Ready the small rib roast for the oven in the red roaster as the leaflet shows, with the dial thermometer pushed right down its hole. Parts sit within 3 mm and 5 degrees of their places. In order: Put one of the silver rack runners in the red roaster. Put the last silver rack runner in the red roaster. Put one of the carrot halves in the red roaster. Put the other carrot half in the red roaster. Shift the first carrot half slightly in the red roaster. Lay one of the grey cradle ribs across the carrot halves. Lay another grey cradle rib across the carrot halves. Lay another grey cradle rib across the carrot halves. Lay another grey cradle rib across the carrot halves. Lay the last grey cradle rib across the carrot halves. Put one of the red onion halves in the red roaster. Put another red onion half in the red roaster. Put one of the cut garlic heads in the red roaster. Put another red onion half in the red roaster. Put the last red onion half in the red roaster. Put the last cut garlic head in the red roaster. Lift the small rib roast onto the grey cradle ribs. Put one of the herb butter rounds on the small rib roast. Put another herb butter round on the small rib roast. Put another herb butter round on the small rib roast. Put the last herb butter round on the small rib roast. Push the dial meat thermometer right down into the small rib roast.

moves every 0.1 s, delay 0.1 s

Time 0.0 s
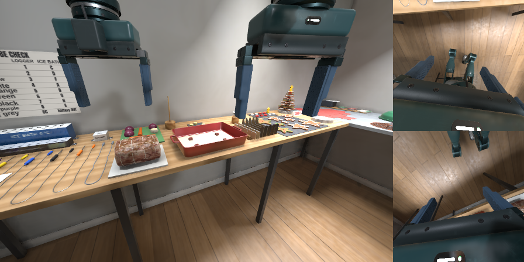C522 R535514303500600500401500488110e596485267 L463513316500600500599500513110e424479255 E494522

hold
E508500
E530498
E561496
E594494
E622493
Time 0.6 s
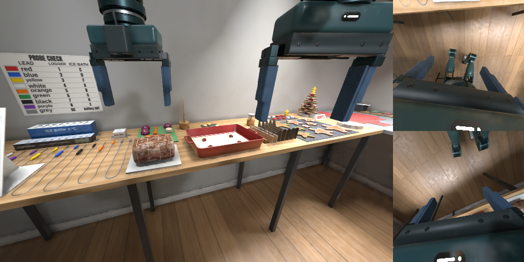C522 R546514297500600500400500503110e601485253 L476513321500600500600500498110e429479266 E502521

E641492
E650492
E648492
E633492
E608494
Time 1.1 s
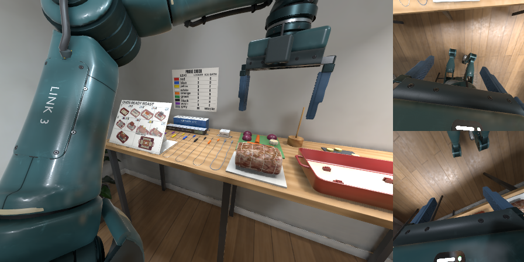C519 R582515249500600500429500570110e593486179 L548514314500600500572500430110e475480306 E545519

E574496
hold
hold
hold
hold
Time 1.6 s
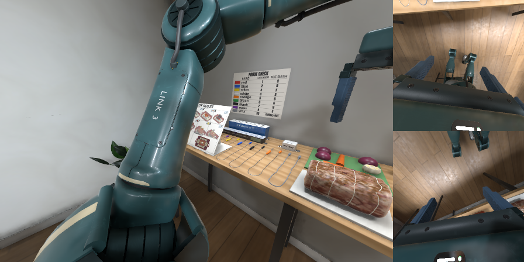C518 R585515222500600500455500589110e573487153 L573514295500600500546500411110e502480311 E564518

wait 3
E495501
E475506
E445513
E411522
E382529
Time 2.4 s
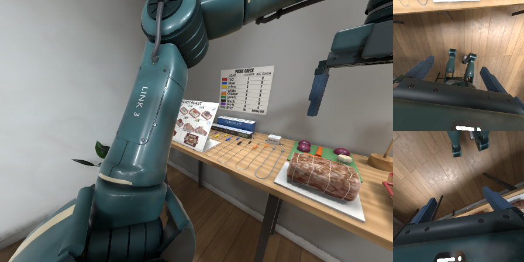C520 R585514233500600500444500583110e582486163 L564514303500600500557500418110e491479310 E556520

E361534
E353536
E356535
E371532
E397525
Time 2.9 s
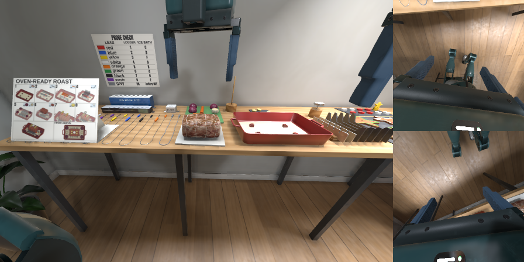C530 R560510287500600500403500524110e604482232 L497509325500600500597500477110e439475282 E514530

E432517
hold
hold
hold
hold
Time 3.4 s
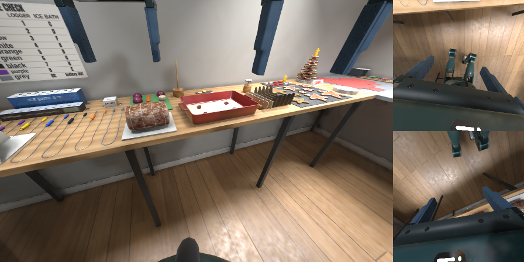C535 R540509302500600500400500495110e598480263 L468508320500600500600500507110e425474261 E497534

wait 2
R500500500500501500460 L499501501
R502502503500506500460 L493504505500498500500e493504505
R505505506500512500460 L484509510500496500500e485510510
R508509510500520500460e507507505 L473515517500494500500e477517515
R511511513500526500460 L466520523500492500500
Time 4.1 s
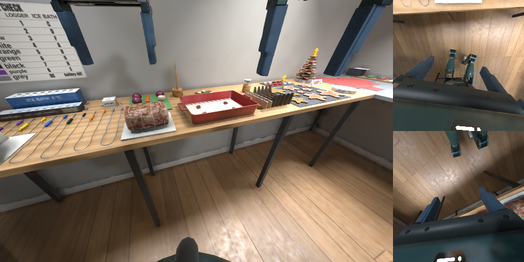C535 R541510303500600500400500503088e599480263 L465510322500600500600500510110e422476263 E497534

R513512515500530500460 L462523527500490500500
R513512515500531500460e508507504 L460524527500489500500
R513512514500531500461 L459523526500490500500
R513513515500531500500e508508506 L459523527500490500500
R513513515500532500500e507509506 L460524527500490500500e486520514
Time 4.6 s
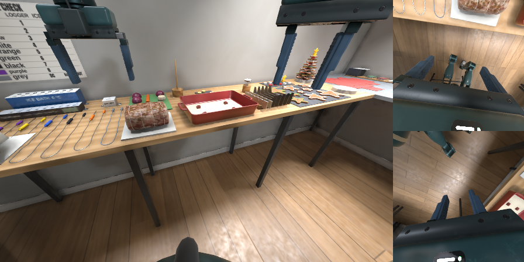C535 R547516310500600500416500554043e603484265 L445521335500600500596500527110e412484269 E497534

R513513515500532500500 L460525527500490500500e487521515
R513512515500531500500e505507504 L463529525500489500500
R513512515501531500500e507509506 L467533521500490501500e488520512
R513513515500531500500e505507504 L477537516500494501500e486523510
R513513515500531500500e504506504 L485537511
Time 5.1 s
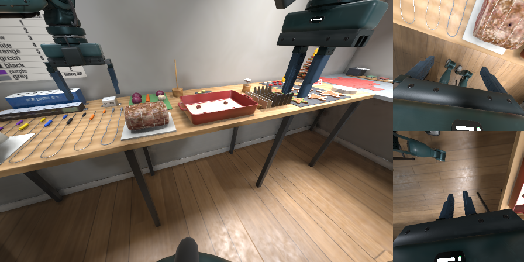C535 R554523318500600500460500591022e606488268 L424536348500600499590500544110e405495276 E497534

R513512515500531500500e505509506 L493531505
R513512515500531500500 L497522502501500500500e490511501
R513513515500532500500e504507505 L500513500
R513513515500532500500e505510507 L500505500
R513513515500531500500
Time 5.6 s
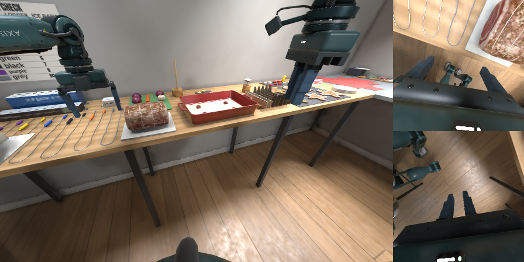C535 R562531327500600500523500597022e609493272 L420551351500600500589500546110e400502278 E497534

R513512515500531500500
R512512514500531500500e504508506
R512513514501531500500
R512515513500531500500 L500500500
R510515511500531500500e502507505
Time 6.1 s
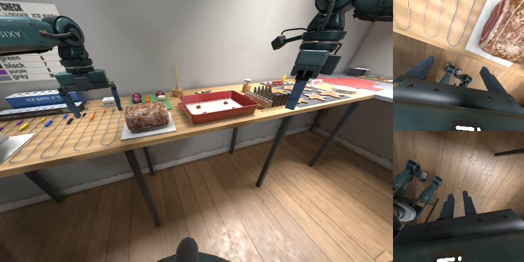C535 R568537334500600500569500573022e610496274 L420551351500600500589500546110e400502278 E497534

R508516510500531500500e504510506
R508518510500528500500
R508526509500517500500
R508533509e509519507
R505532506500501500500e509520507
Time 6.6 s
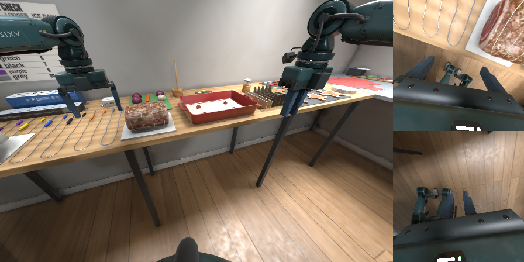C535 R573549340500600500595500531022e613503277 L420551351500600500589500546110e400502278 E497534

R502525503
R500512500
hold
R500500500
hold
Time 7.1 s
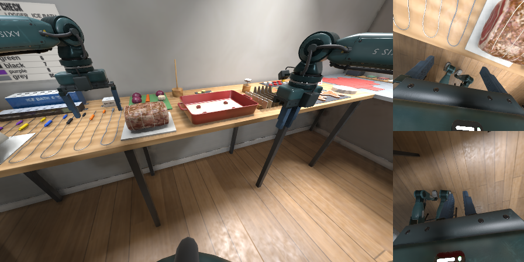C535 R574558341500600500595500531022e615506278 L420551351500600500589500546110e400502278 E497534

hold
B506498500
B516495500
B528491500
B539488500
B548485500
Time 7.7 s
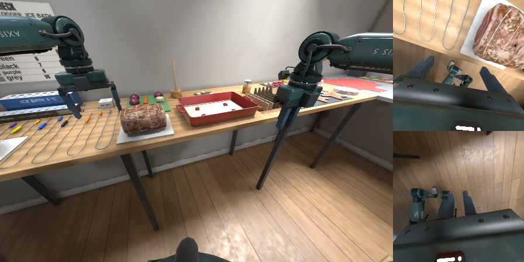C535 R574557342500600500595500531022e614506276 L420551351500600500589500546110e399502276 E497534

B555483500
B560482500
B563481499
B563481499
B561481500
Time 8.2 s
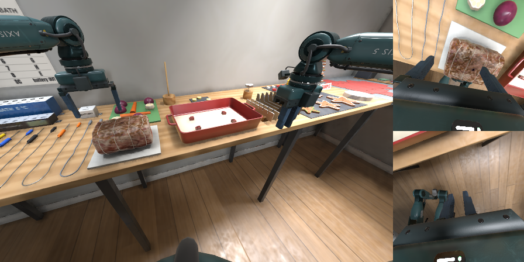C535 R574558341500600500595500531022e614506275 L420551351500600500589500546110e399502275 E497534

B558482500
B551484500
B543487500
B533490500
B522493500
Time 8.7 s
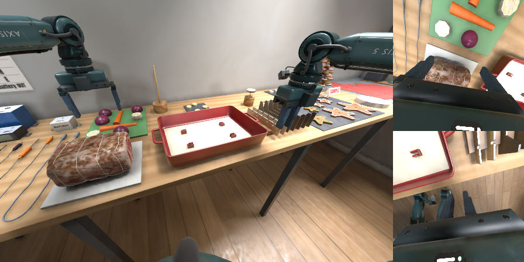C535 R574558341500600500595500531022e614506276 L420551351500600500589500546110e399502276 E497534

B511496500
B508498501
B517496502
B532493504
B546489506
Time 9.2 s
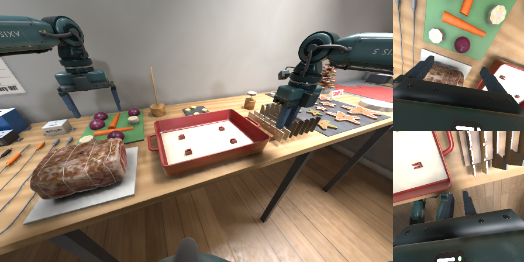C535 R574557342500600500595500531022e615506277 L420550351500600500589500546110e400502277 E497534

B554487507
B555487508
B549489507
B538491505
B523494503
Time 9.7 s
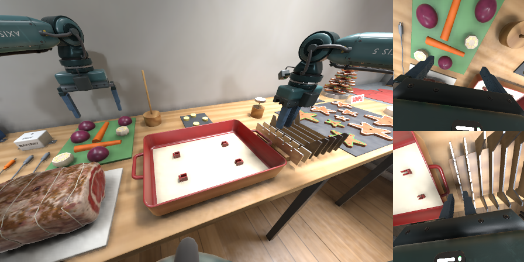C535 R574558341500600500595500531022e614506276 L420551351500600500589500546110e400502276 E497534

hold
hold
hold
hold
hold
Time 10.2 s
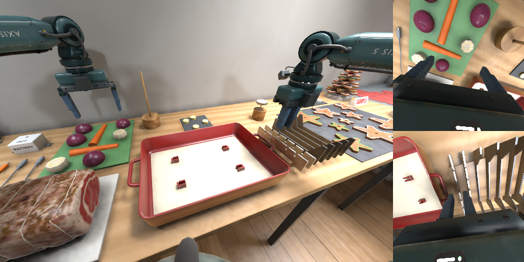C535 R574558341500600500595500531022e615506279 L420551351500600500589500546110e400502279 E497534

hold
R501504495
R502509490500500499500
R502518492e509513498
R501525497e508517502
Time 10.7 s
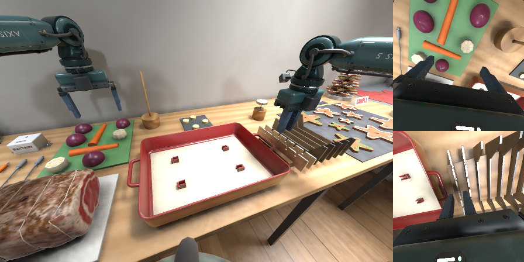C535 R575560339501600500595499531022e616507277 L420551351500600500589500546110e400502278 E497534

R501530499
R500529500
R500524500
R500518500
R500509500
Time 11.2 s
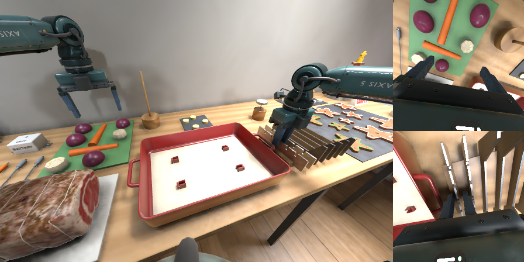C535 R575574338501600500595499531022e619514278 L420551351500600500589500546110e400502278 E497534

hold
hold
R500500500500500500478
hold
hold
hold
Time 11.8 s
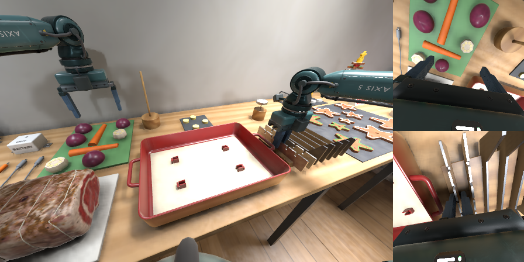C535 R575576339501600500595499531009e619515279 L420551351500600500589500546110e400502278 E497534

hold
hold
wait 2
R500491500
R500481500
R498467500
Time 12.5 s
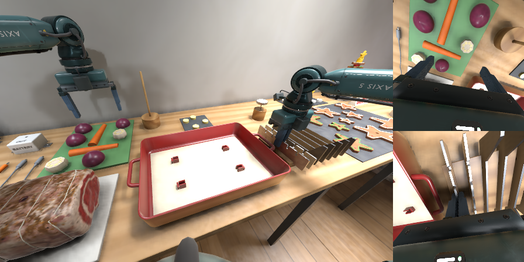C535 R575573338501600500595500531004e619515278 L420551351500600500589500546110e400502278 E497534

R494459499500501500500
R483465499500510500500e487480503
R472478498499520500500
R463491498499527500500
R458498497500529500500
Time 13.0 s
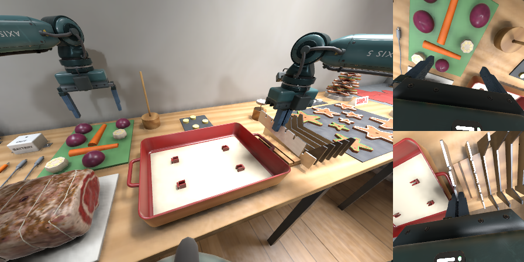C535 R566558338501600499599499511004e614507279 L420551351500600500589500546110e400502278 E497534

R455502497500530500500
R455503497500531501500
R455503497500531501500e470483512
R456502497500530500500
R455502497500530500500
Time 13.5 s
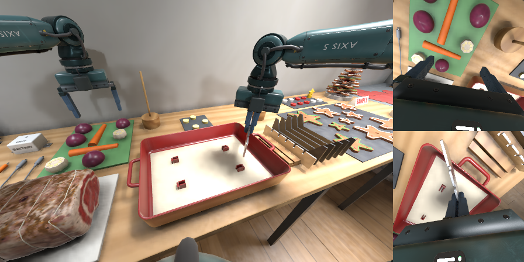C535 R542559337500600500590499456004e600499287 L420551351500600500589500546110e400502278 E497534

R455502497500531501500
R456502497500531501500
R456502497499530500500
R457503497499530500500
R461505498500528501500
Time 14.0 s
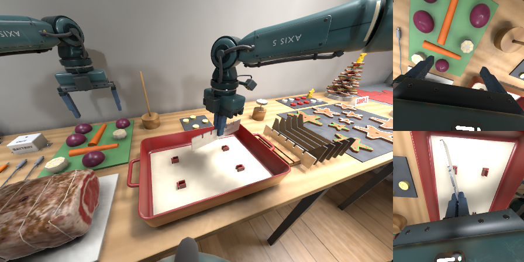C535 R518560335500600499553499415004e580492292 L420551351500600500589500546110e400502278 E497534

R474508498500519501500
R486511499500509500500
R495509500
hold
R500501500
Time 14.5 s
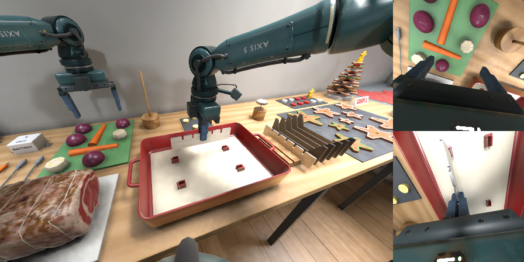C535 R508564334500600500531500405004e569491295 L420551351500600500589500546110e400502278 E497534

hold
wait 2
R500505500499500505500
R499511501498500508500
R500515501498501506500
R499517501
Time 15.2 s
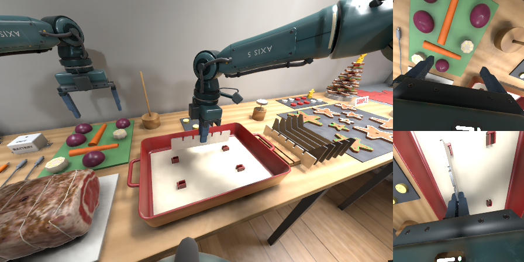C535 R508567335494600498531500405004e572493296 L420551351500600500589500546110e400502278 E497534

R500516500500500501500
R501513500
R503508501
R504503502
R503502501501500498500
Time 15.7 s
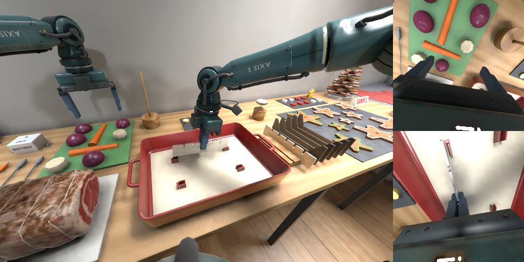C535 R508574335491600497531500405004e573496298 L420551351500600500589500546110e400502278 E497534

R503503501501500496500e492495498
R502505501502500495500
R502506501502500495500
R501507500501500495500
R500507500501500496500
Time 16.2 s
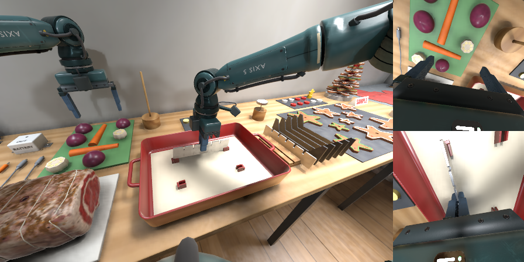C535 R508576335496600500531501405004e570495298 L420551351500600500589500546110e400502278 E497534

R500505500
R501503501
hold
hold
R501502500500500500514
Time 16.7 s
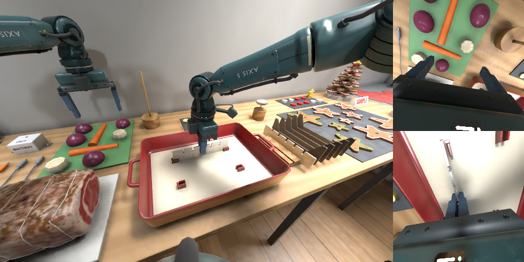C535 R508578335500600501531501405004e567495298 L420551351500600500589500546110e400502278 E497534

hold
R501502500499500501500
hold
hold
hold
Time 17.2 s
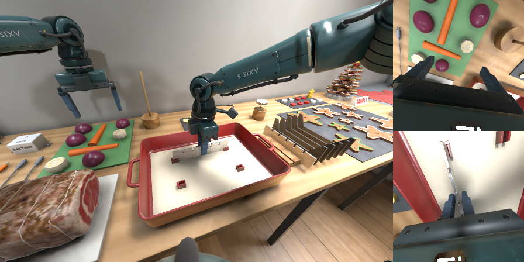C535 R508578335500600500531500405018e567495298 L420551351500600500589500546110e400502278 E497534

hold
R500491500500500500504
R501481500
R507469501
R515463502500498500500
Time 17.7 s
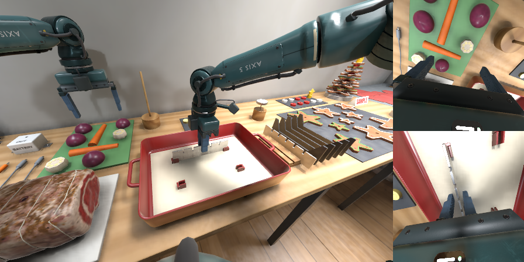C535 R509573335500600500531500405022e568494297 L420551351500600500589500546110e400502278 E497534

R523468502500488500500
R530478502500478500500
R538488503501472500500
R543495504501471500500
R547499504500470500500
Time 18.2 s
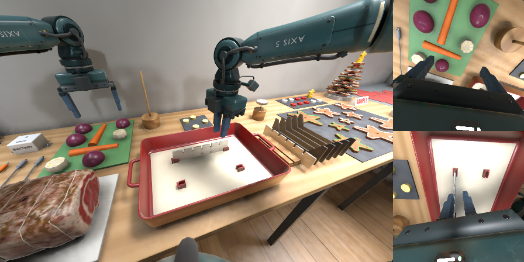C535 R524560336499600501560501420022e582492292 L420551351500600500589500546110e400502278 E497534

R549501504500470499500
R549502504500470499500e536514488
R549502504500470500500e533514486
R549501504500470500500
R550501504501469499500
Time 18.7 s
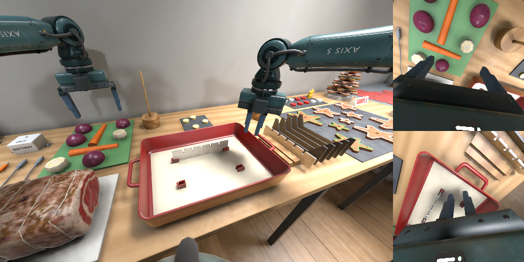C535 R550561338499600500593501464022e602500286 L420551351500600500589500546110e400502278 E497534

R549501505501469499500
R548502505500470499500
R548502504500471500500
R544504503500473500500e518513486
R529508502500481499500
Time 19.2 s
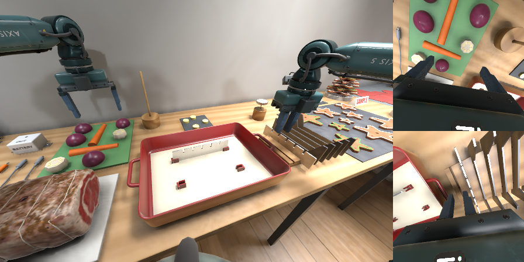C535 R577562340499600500598501518022e617510278 L420551351500600500589500546110e400502278 E497534

R514511502500491499500
R505509501
hold
R500501500
hold
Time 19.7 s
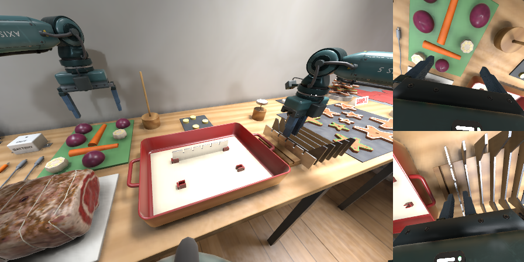C535 R583565341500600500595500530022e620513276 L420551351500600500589500546110e400502278 E497534

hold
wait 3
R499505500500499500500
R499510499
R500517499500499499500
R500521499e505514502
